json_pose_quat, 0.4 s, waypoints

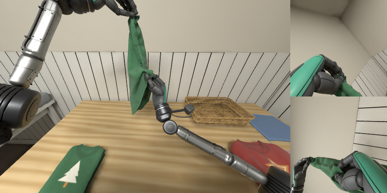R 532 -7 406, 27 70 66, 89 -44 11, 0, tips 15 49 121, 23 55 125, 3 55 125, -12 50 121, -27 51 109. L 623 49 617, 35 -74 -57, -25 51 -82, 0, tips 18 -47 121, 24 -59 126, 5 -56 124, -12 -52 122, -27 -55 109. Base. Head 0 24. Camera 143 0 534, 86 0 -51, 0 -100 0
{"right": {"position": [0.532, -0.007, 0.406], "rotation": [0.463, -0.321, -0.257, -0.785], "gripper": 0.000, "thumb": [0.015, 0.049, 0.121], "index": [0.023, 0.055, 0.125], "middle": [0.003, 0.055, 0.125], "ring": [-0.012, 0.050, 0.121], "little": [-0.027, 0.051, 0.109]}, "left": {"position": [0.623, 0.049, 0.617], "rotation": [0.101, -0.196, 0.864, -0.452], "gripper": 0.000, "thumb": [0.018, -0.047, 0.121], "index": [0.024, -0.059, 0.126], "middle": [0.005, -0.056, 0.124], "ring": [-0.012, -0.052, 0.122], "little": [-0.027, -0.055, 0.109]}, "base": [0.000, 0.000, 0.000], "head": [-0.001, 0.421]}

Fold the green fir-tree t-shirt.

{"right": {"position": [0.537, -0.007, 0.441], "rotation": [0.503, -0.315, -0.318, -0.740], "thumb": [0.019, 0.071, 0.108], "index": [0.020, 0.038, 0.117], "middle": [0.005, 0.047, 0.121]}, "left": {"position": [0.663, 0.059, 0.597], "rotation": [0.134, -0.262, 0.847, -0.443], "thumb": [0.020, -0.071, 0.108], "index": [0.020, -0.039, 0.117], "middle": [0.005, -0.049, 0.121]}, "head": [0.000, 0.423]}
